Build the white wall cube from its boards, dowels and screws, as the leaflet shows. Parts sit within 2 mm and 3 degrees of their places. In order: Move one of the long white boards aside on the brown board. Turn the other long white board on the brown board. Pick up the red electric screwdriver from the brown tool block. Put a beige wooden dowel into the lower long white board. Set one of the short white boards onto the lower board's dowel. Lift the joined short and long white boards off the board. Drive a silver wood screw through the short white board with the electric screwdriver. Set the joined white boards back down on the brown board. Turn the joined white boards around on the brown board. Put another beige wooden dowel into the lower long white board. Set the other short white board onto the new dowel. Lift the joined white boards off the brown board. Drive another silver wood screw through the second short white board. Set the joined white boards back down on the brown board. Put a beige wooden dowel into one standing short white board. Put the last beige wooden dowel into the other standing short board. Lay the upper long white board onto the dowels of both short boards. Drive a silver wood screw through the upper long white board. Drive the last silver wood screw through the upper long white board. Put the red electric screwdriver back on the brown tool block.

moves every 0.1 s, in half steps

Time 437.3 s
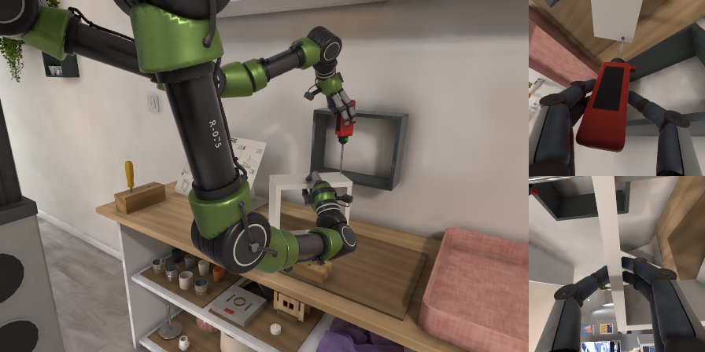C518 R535579479481500598500600500008t500487645i512512646m488512646e488563368 L561533499546589502480508598035t500520641i512468648m488469648e462505449

hold
hold
hold
L496504497
hold
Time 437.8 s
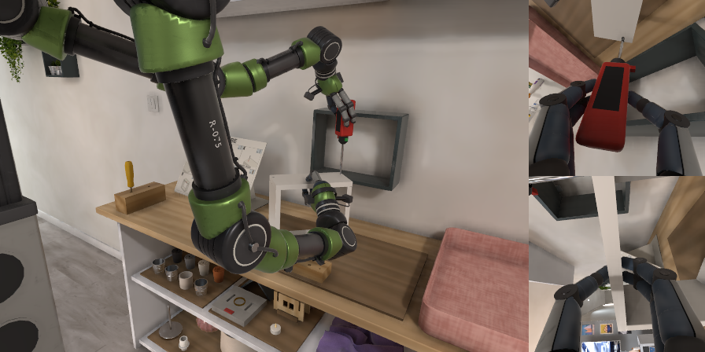C518 R535579479481500598500600500008t500487645i512512646m488512646e488563368 L562533499546589502480508598035t500520641i512468648m488469648e462505449

L496506499
hold
L494506499
hold
hold
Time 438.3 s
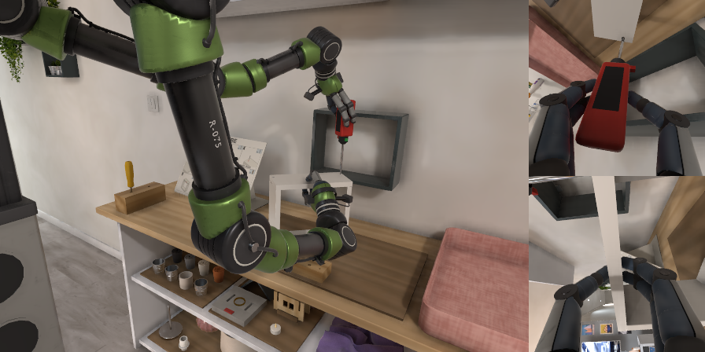C518 R535579479481500598500600500008t500487645i512512646m488512646e488563368 L561533499546589502480508598035t500520641i512467648m488469648e462505449

L496508499
hold
hold
hold
hold
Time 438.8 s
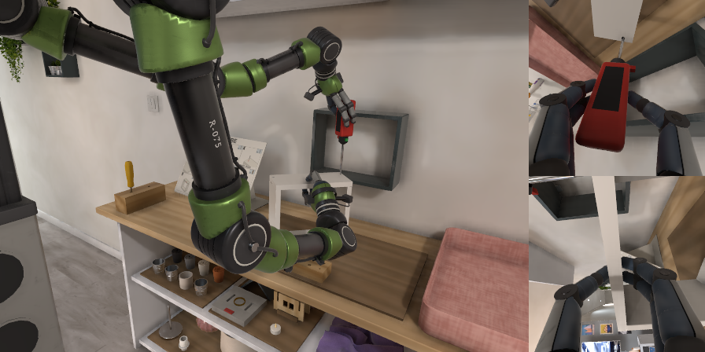C518 R535579479481500598500600500008t500487645i512512646m488512646e488563368 L562533499546589502480508598035t500520641i512467648m488469648e462505449

hold
L494510499
hold
hold
L496510499
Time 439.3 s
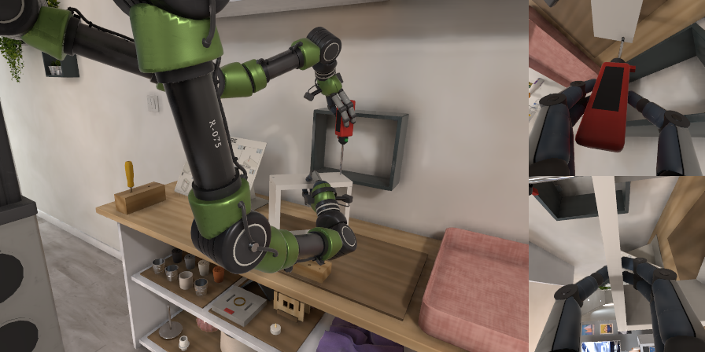C518 R535579479481500598500600500008t500487645i512512646m488512646e488563368 L561533499546589502480508598035t500520641i512467648m488469648e462505449

hold
hold
L496512497
hold
hold
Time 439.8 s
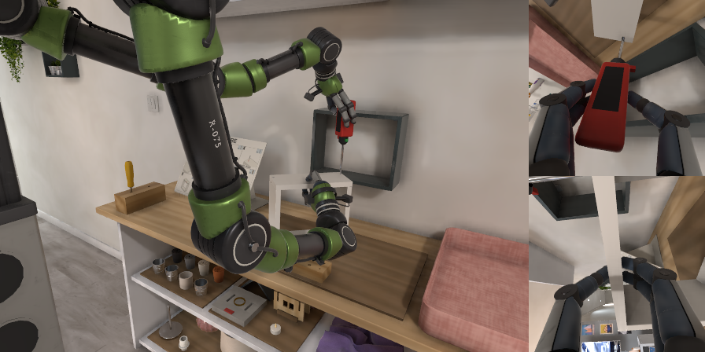C518 R535579479481500598500600500008t500487645i512512646m488512646e488563369 L562534499546589502480508598035t500520641i512467648m488469648e462505449

L494512499t500468481i500534489m500533489
hold
hold
hold
L496512499
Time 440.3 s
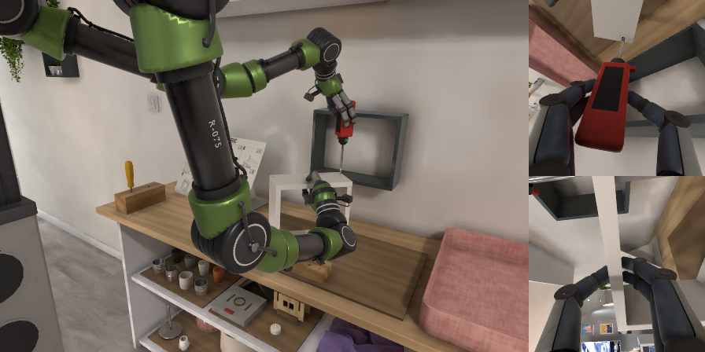C518 R535579479481500598500600500008t500487645i512512646m488512646e488563369 L561534499546589502480509598034t500519641i512467648m488468648e462506449

hold
L496512499
hold
Rt500531482i500472484 L494514499
hold
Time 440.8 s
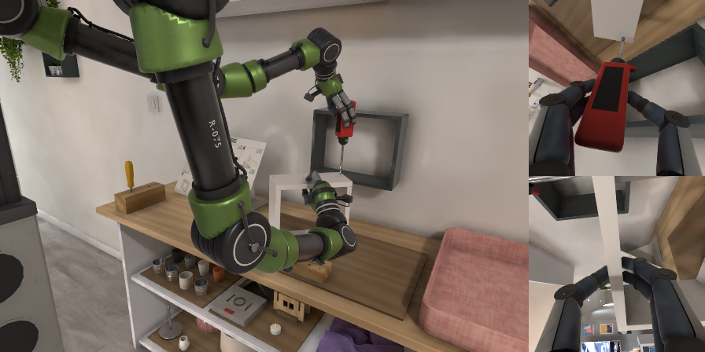C518 R535579479481500598500600500008t500486645i512512646m488512646e488563369 L562534499547588502480509598034t500519641i512467648m488468648e462505449

hold
L496514499
L496514499
hold
hold
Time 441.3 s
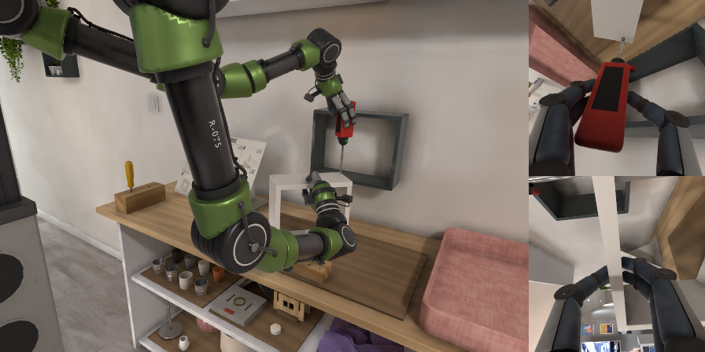C518 R535579479481500598500600500008t500486645i512511646m488512646e488563369 L562534499547588502480509598034t500519641i512467648m488468648e462506449

L496514499
L496514499500502502500
hold
L494516499
hold
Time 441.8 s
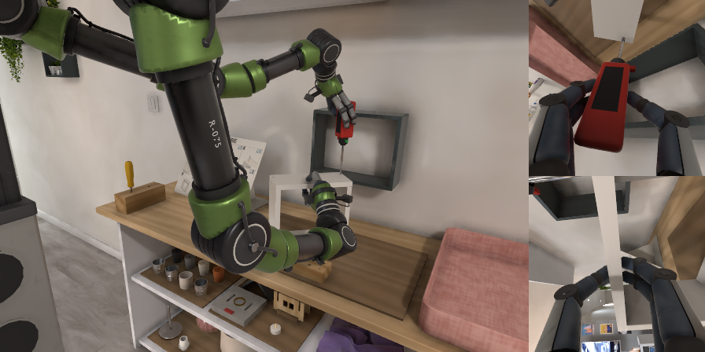C518 R535579479481500598500600500008t500486645i512511646m488512646e488563369 L562534499547588501480509598034t500519641i512467648m488468648e462505449

hold
hold
hold
hold
hold
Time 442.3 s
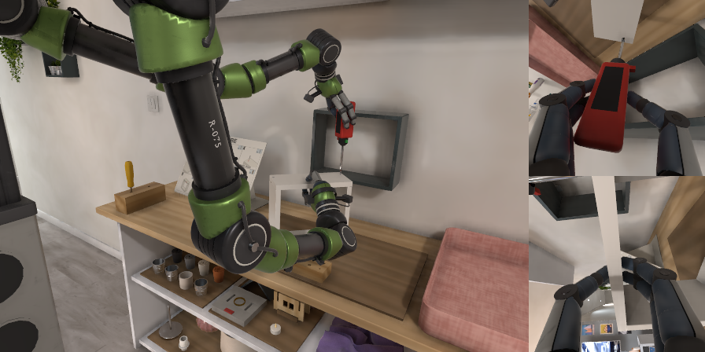C518 R535579479481500598500600500008t500486645i512511646m488512646e488563369 L561535499547588501480509598034t500519641i512467648m488468648e462506449

hold
hold
hold
hold
hold
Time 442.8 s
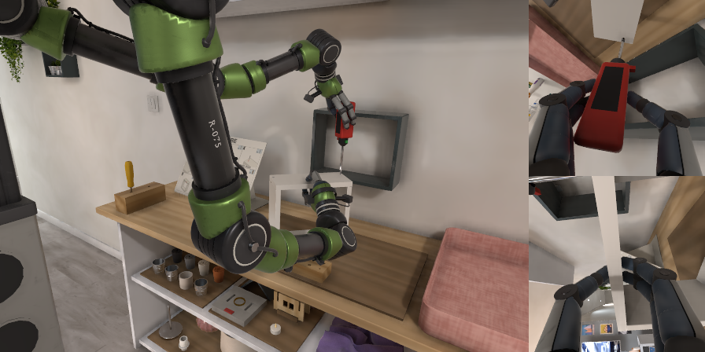C518 R535579479481500598500600500008t500486645i512511646m488512646e488563369 L561535499547588501480509598034t500519641i512467648m488468648e462506449

hold
hold
hold
hold
hold
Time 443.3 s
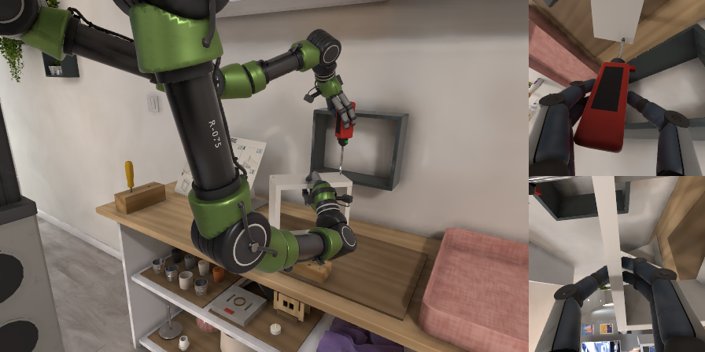C518 R535579479481500598500600500008t500486645i512511646m488512646e488563369 L561535499547588501480509598034t500519641i512467648m488468648e462506449

hold
L496514499
hold
hold
hold
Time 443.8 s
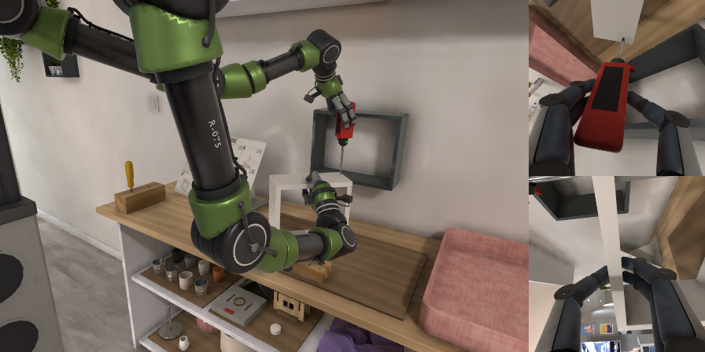C518 R535579479481500598500600500008t500486645i512511646m488512646e488563369 L562535499547588501480509598034t500519641i512467648m488468648e462506449

Lt500469483i500535488
hold
L494516499
hold
hold
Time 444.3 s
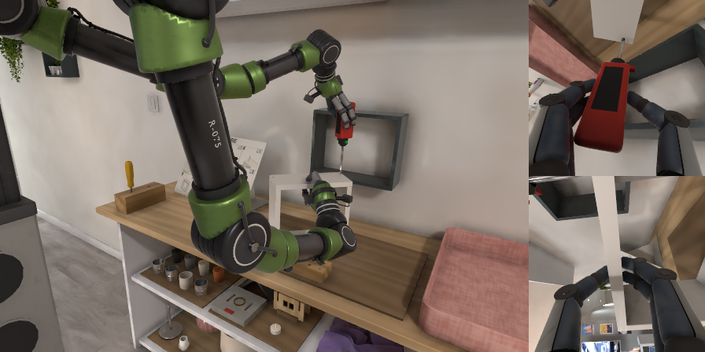C518 R535579479481500598500600500008t500486645i512512646m488512646e488563369 L561535499547588501480509598034t500519641i512467648m488468648e462506449

hold
L496516497
hold
L496518497
hold
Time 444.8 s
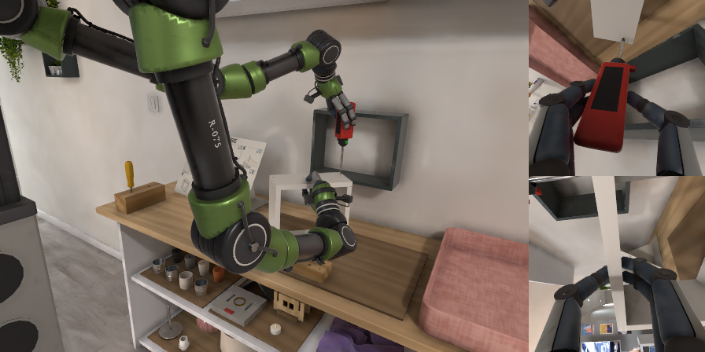C518 R535579479481500598500600500008t500486645i512512646m488512646e488563369 L562535499547588502480509598034t500519641i512467648m488468648e462506449

hold
hold
L496518499
hold
hold
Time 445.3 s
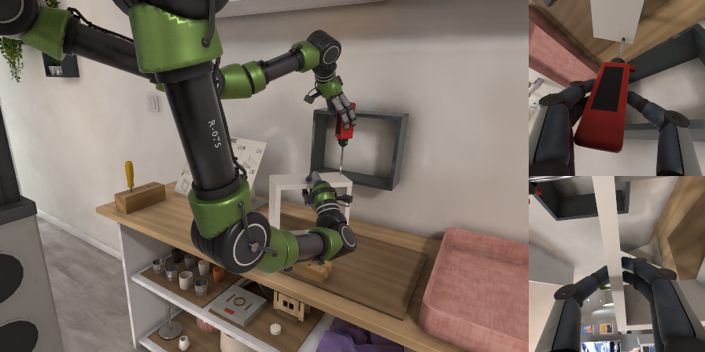C518 R535579479481500598500600500008t500486645i512512646m488512646e488563369 L562535499547588502480509598034t500519641i512467648m488468648e462506449

Rt500531483i500472483m500471484 L494518499
hold
L494520499
hold
hold
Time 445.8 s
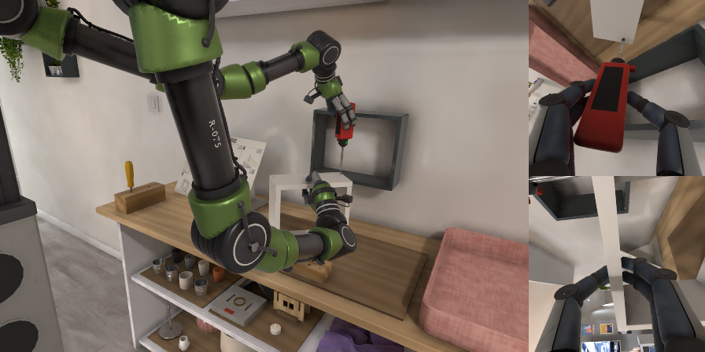C518 R535579479481500598500600500008t500486645i512511646m488511646e488563369 L562536499547588502480509597034t500519641i512467648m488468648e462506449

hold
hold
L496520499
L496520497500502502500
hold
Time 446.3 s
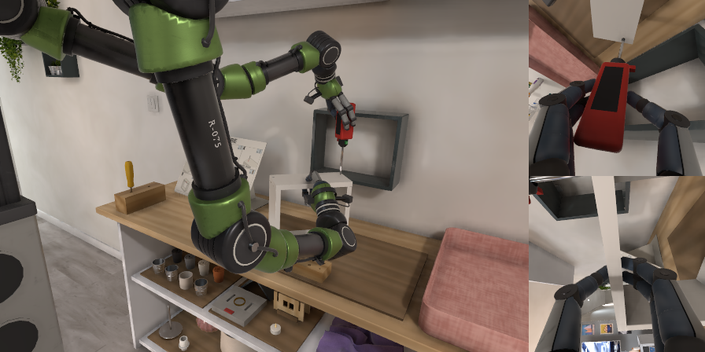C518 R535579479481500598500600500008t500486645i512511646m488511646e488563369 L562536499547588501480509597034t500519641i512467648m488468648e462506449

L494520497
L494522499
hold
hold
hold
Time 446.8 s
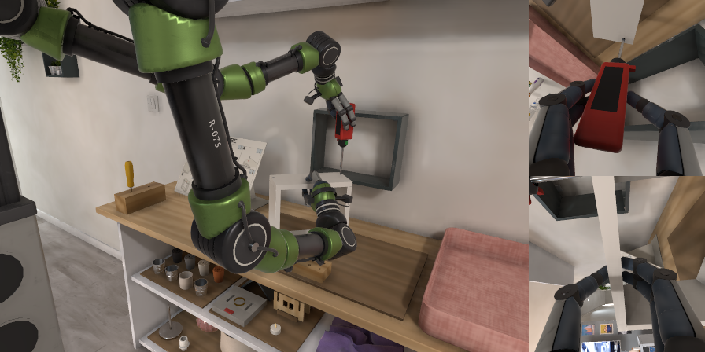C518 R535579479481500598500600500008t500486645i512511646m488511646e488563369 L562536499547588501480509597034t500519641i512467648m488468648e461506449

hold
L496522497
hold
hold
L494522497
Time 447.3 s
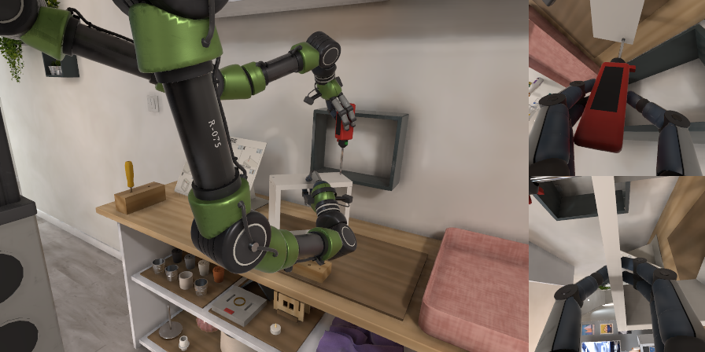C518 R535579479481500598500600500008t500486645i512511646m488511646e488563369 L562536499547588501479509597034t500519641i512467648m488468648e461506449

hold
hold
L496522499t500472488i500536487m500535487
L496524499
hold
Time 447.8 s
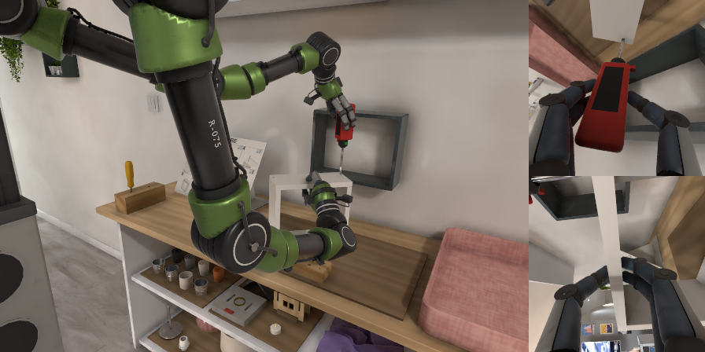C518 R535579479481500598500600500008t500486645i512511646m488511646e488563369 L562536499547588502479509597035t500520641i512467648m488469648e461506449

hold
L494524497
hold
L494524497
hold
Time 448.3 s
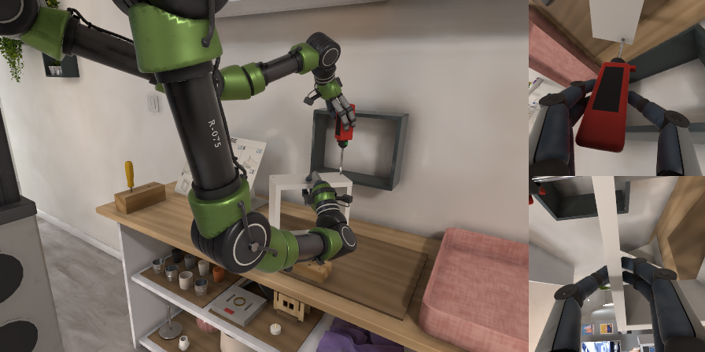C518 R535579479481500598500600500008t500486645i512511646m488511646e488563369 L562536499547588502479509597035t500520641i512467648m488469647e461507449

hold
L496526497
hold
hold
L494526497497504504500
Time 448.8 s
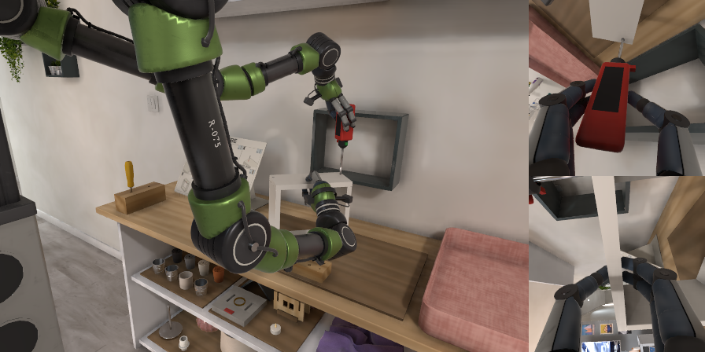C518 R535579479481500598500600500008t500486645i512511646m488511646e488563369 L562537500547588502479509597035t500520641i512467648m488469647e461506449

hold
L494524497
hold
hold
hold
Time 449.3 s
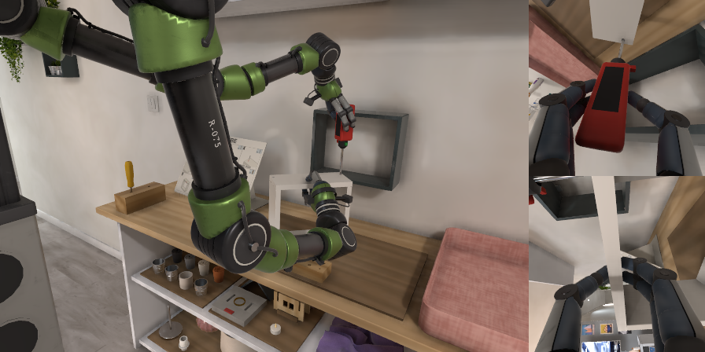C518 R535579479481500598500600500008t500486645i512511646m488511646e488563369 L562537500547588501480510597035t500520641i512467648m488469647e461506449

hold
hold
hold
hold
hold
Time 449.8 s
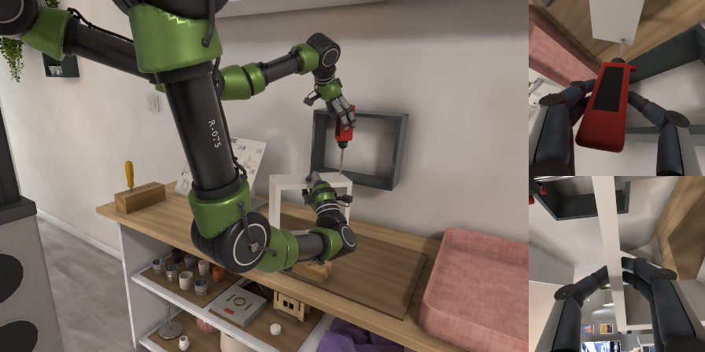C518 R535579479481500598500600500008t500486645i512511646m488511646e488563369 L562537500547588501480510597035t500520641i512467648m488469647e461506449

hold
hold
hold
hold
hold
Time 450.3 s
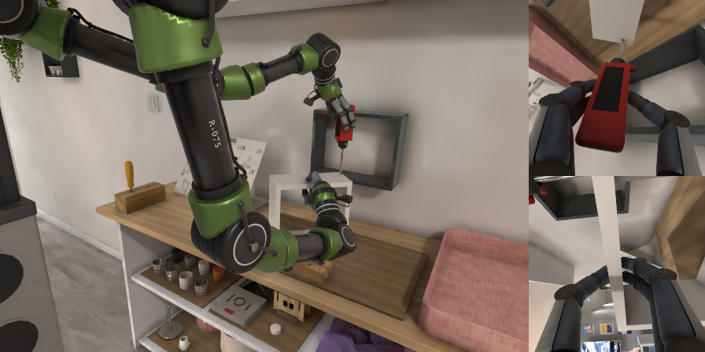C518 R535579479481500598500600500008t500486645i512511646m488511646e488563369 L562537500547588501480510597035t500520641i512468648m488469647e461506449

hold
hold
hold
hold
hold
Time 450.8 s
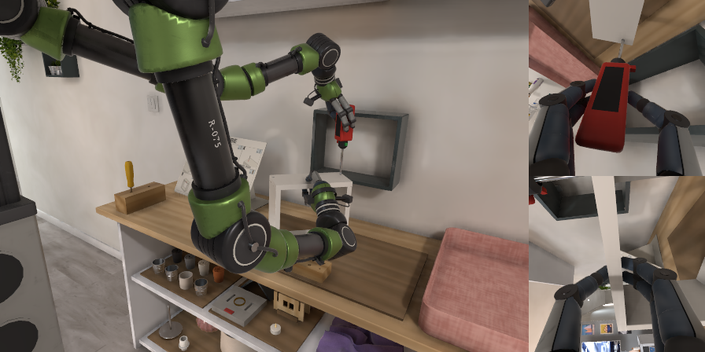C518 R535579479481500598500600500008t500486645i512511646m488511646e488563369 L562537500547588501480510597035t500520641i512467648m488469647e461506449

L494522497500502502500
hold
hold
L497522495
L497524495
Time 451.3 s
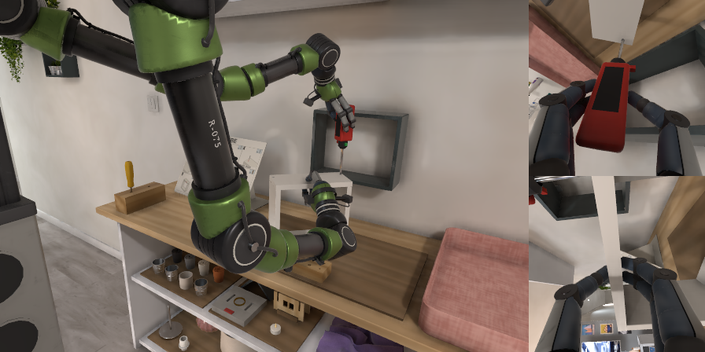C518 R535579479481500598500600500008t500486645i512511646m488511646e488563369 L561537500547588502479509597035t500520641i512467648m488469647e461507449

hold
hold
hold
hold
hold
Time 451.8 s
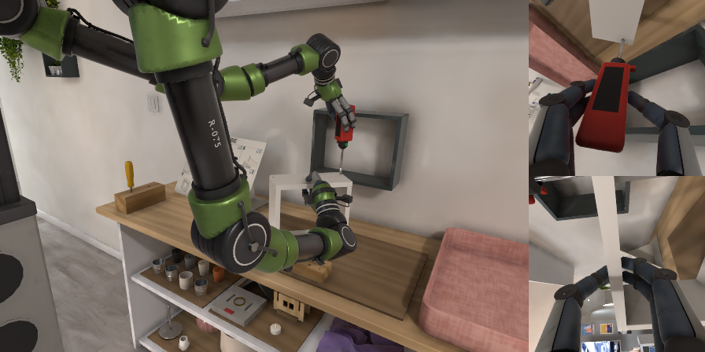C518 R535579479481500598500600500008t500486645i512511646m488511646e488563369 L562537499547588502479509597035t500520641i512467648m488469647e461507449

L494524497
L495526495
hold
hold
hold
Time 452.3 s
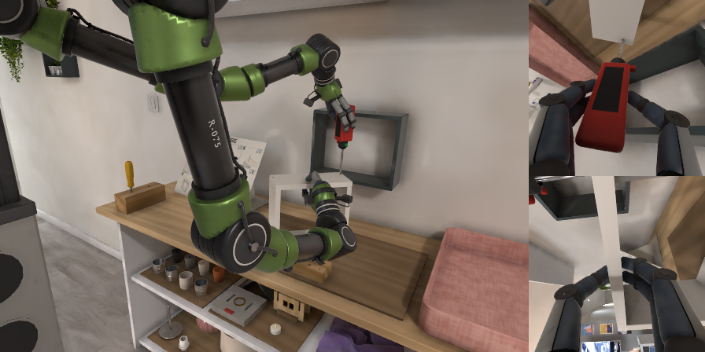C518 R535579479481500598500600500008t500486645i512511646m488511646e488563369 L561537499547588502479509597035t500520641i512467648m488469647e461507449

hold
hold
L494526497500504502500
hold
hold
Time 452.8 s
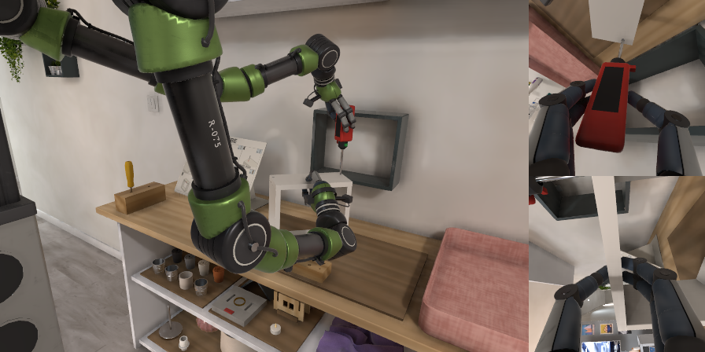C518 R535579479481500598500600500008t500486645i512511646m488511646e488563369 L561537499548588502479509597035t500520641i512467648m488469647e461508449

L495528495
hold
hold
hold
L496526497499504504500
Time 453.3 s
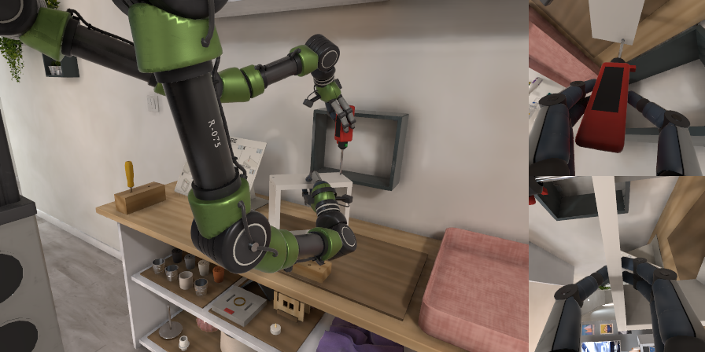C518 R535579479481500598500600500008t500486645i512511646m488512646e488563369 L561538499548588502479509597035t500520641i512467648m488469647e461508449

hold
hold
hold
hold
hold
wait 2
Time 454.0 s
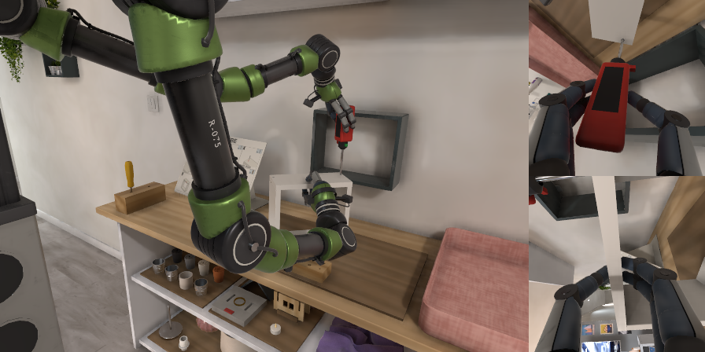C518 R535579479481500598500600500008t500486645i512511646m488512646e488563369 L562538499548588502479509597035t500520641i512467648m488469647e461508449

L495528495
hold
hold
hold
hold
L496530497
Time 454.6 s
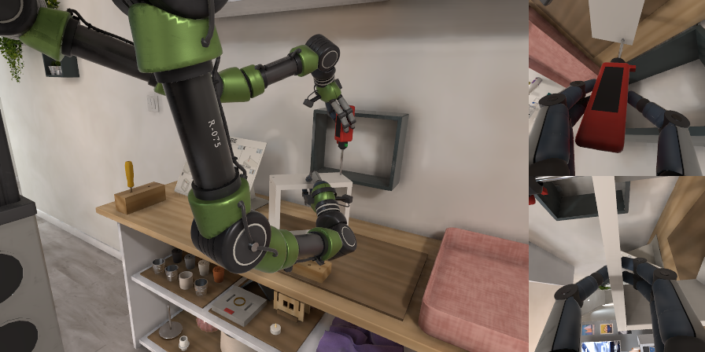C518 R535579479481500598500600500008t500486645i512511646m488512646e488563369 L561538499548588502479509597035t500520641i512467648m488469647e461508449

hold
hold
L494532497
hold
hold
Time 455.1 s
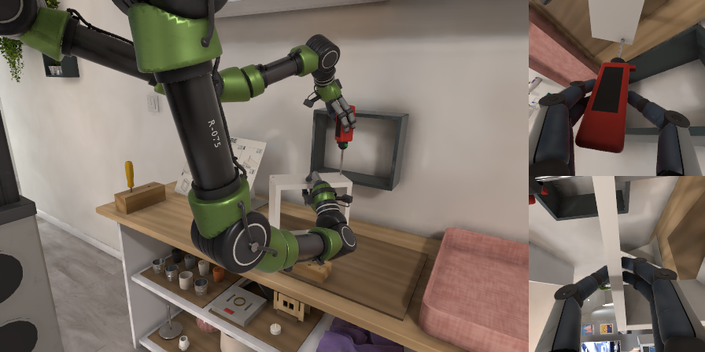C518 R535579479481500598500600500008t500486645i512511646m488512646e488563369 L562538499548588502479509597035t500520641i512467648m488469647e461508449

hold
hold
Rt500516493i500484493m500484493 L495522495
Rt500501500i500499500m500499500 L495512495
Rt500499500i500501500m500501500 L495490495
Rt500497500i500502500m500502500 L496468497500504502500
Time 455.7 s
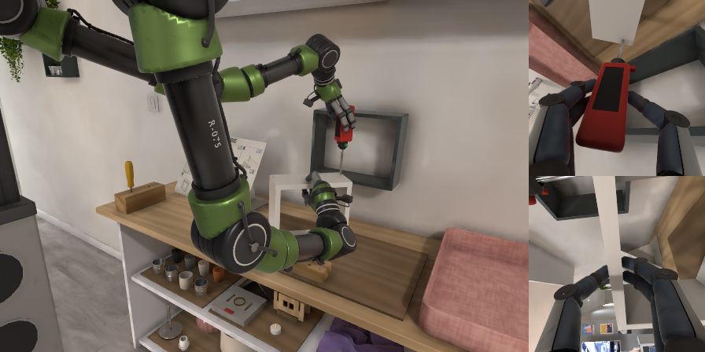C518 R535579479481500598500600500012t500485645i512514647m488514647e488563369 L561537499547588502479509597035t500520642i512468648m488469647e461508449

Rt500497499i500503499m500503499 L496444497
Rt500492500i500508500m500509500 L496426497t500469485m500533487
R497496495t500484500i500516500m500517500 L494430497t500468484i500533488m500531488
R497496491t500478500i500523500m500523500 L492448499
R499498482t500482500i500520500m500519500 L479472504
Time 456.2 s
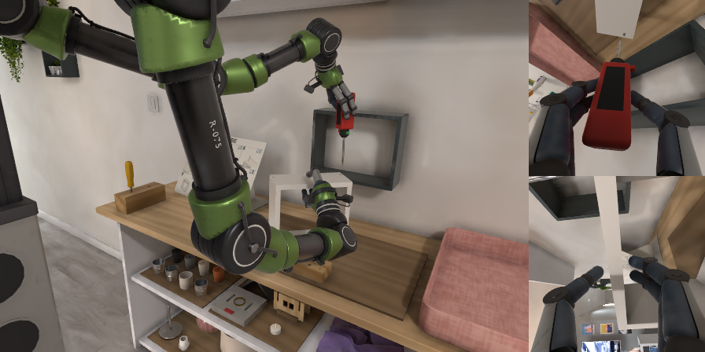C518 R535579478481500598500600500043t500469645i512528647m488529647e487563368 L561527499547588501480509598035t500522643i512469647m488471647e462504449

R504500468 L461490513
R507500452 L428508526
R509498437 L396518538500498500500
R510494421 L369524550
R512490409 L354528553500496500500
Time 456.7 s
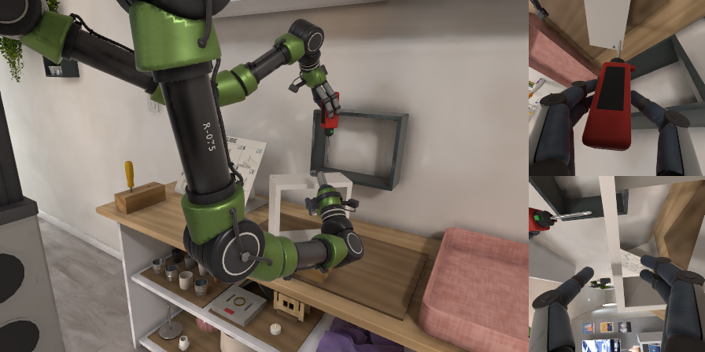C518 R537579469481500598500600500065t500458645i512541646m488540647e484564363 L548528504547588502480509598035t500522643i512469647m488471647e455516452

R514486397 L348530556500494502500
R517482395 L347530558500492502500
R514484409 L347530558500492502500
R510488433 L347530558500492502500
R505492460 L345530558500490502500
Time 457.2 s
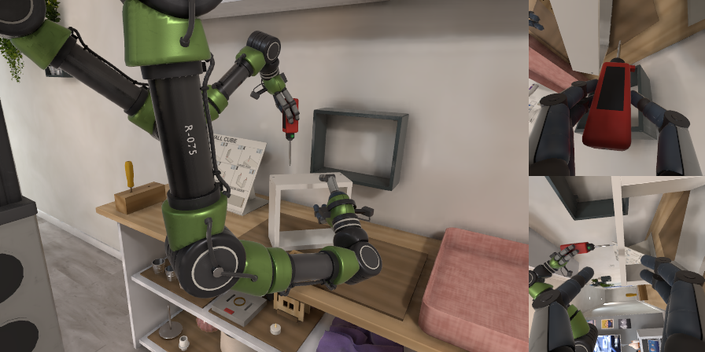C518 R540576451481500598500600500065t500458645i512541646m488541647e478565357 L518535516546589504475509596035t500522643i512469647m488471647e439533456

L345530558500488502500t500467483i500532489m500531489
R497496493 L345530558500488502500
L347532558500488502500
L347530558500486502500
L347530558500486502500
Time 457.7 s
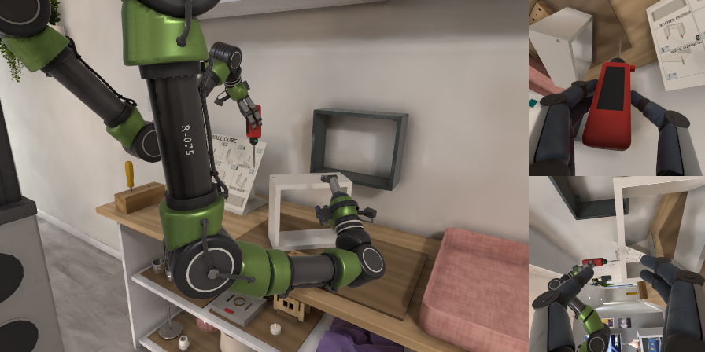C518 R540576448481500598500600500065t500458645i512541646m488541647e478565356 L488541528545589508467508594035t500522643i512469647m488471647e422544458

L348530556500484502500
L348530556500484500500
L348530556500484500500
L350528556500482500500
L350530554500482502500
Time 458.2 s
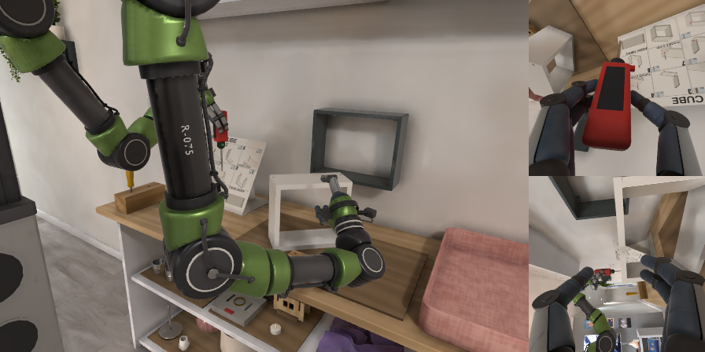C518 R540576448481500598500600500065t500458645i512541646m488541647e478565356 L459548540544589512457509590035t500522643i512469647m488471647e407550459

L350530554500480502500
L350530554500480500500
L348530554502480500500
L348528556502480500500
L350528554502478500500
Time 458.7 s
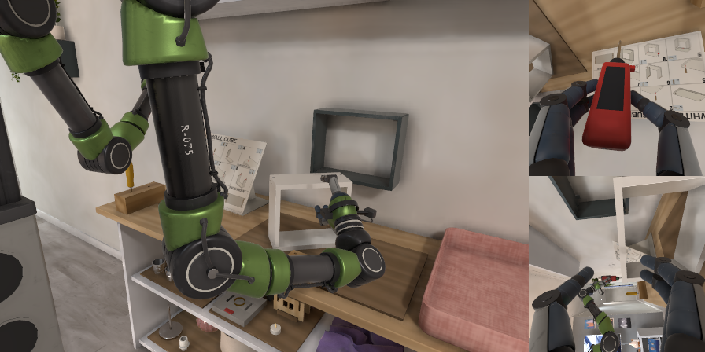C518 R540576448481500598500600500065t500458645i512541646m488541647e478565356 L429554551542589518446509584035t500522643i512469647m488471647e394553459

L350528554502478500500
L350530554500476500500
L350530554500476500500t500467482m500530489
L350528554502476498500
L355530551502476498500
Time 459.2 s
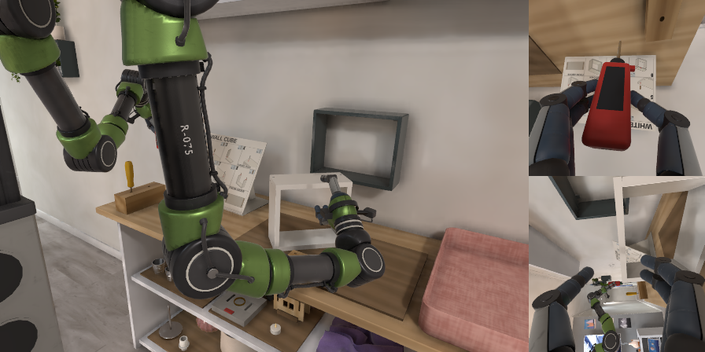C518 R540576448481500598500600500065t500458645i512541646m488541647e478565357 L399561563539589524433509574035t500522643i512469647m488470647e384553462

L363532549502476498500
L389538539502480498500
L420542528502486500500
L455538514502492500500
L479530504
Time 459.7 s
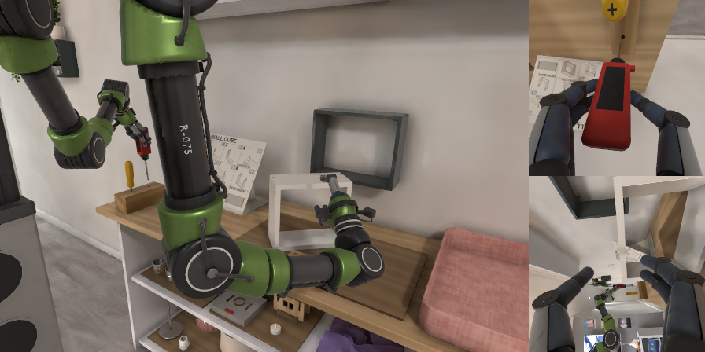C518 R540575449481500598500600500065t500458645i512541646m488541647e478565357 L378569572537588530425509565035t500522643i512469647m488470647e377552464

L494518499
hold
hold
hold
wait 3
R503500494 L503494494
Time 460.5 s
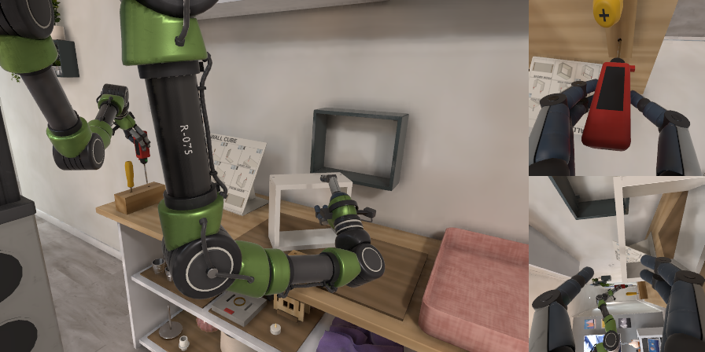C518 R540575449481500598500600500065t500458645i512541646m488541647e478565357 L377572572536588530424509565035t500522643i512469647m488470647e377552463

hold
L503494494
R503500496
hold
hold
hold
